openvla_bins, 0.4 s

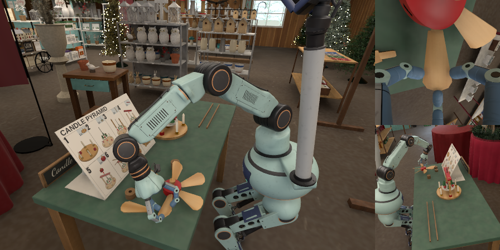R -73 282 679, 43 86 26, 67 -11 -73, 44, tips 0 -32 133, 27 14 133, -24 14 133. Base. Camera 624, 2 -88 -47

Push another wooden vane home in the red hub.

132 128 127 129 120 123 53 128 128 128 128 128 128 128 128 128 128 128 128
